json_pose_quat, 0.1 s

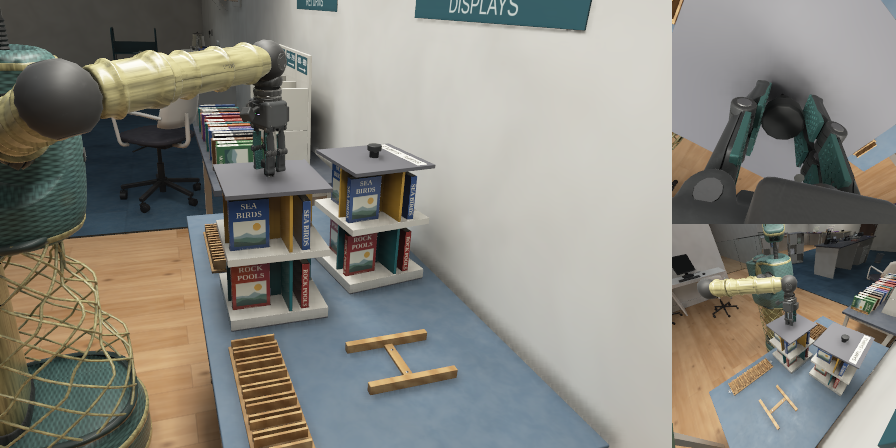R 611 -426 378, 1 0 -100, 30 -96 1, 36. Base. Camera 275 -1562 725, 38 84 -39, 92 -40 4
{"arm": {"position": [0.611, -0.426, 0.378], "rotation": [0.002, 0.989, 0.150, 0.006], "gripper": 0.036}, "base": [0.000, 0.000, 0.000]}

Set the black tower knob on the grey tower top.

{"arm": {"position": [0.611, -0.425, 0.378], "rotation": [-0.004, 0.997, -0.072, 0.005], "gripper": 0.000}}
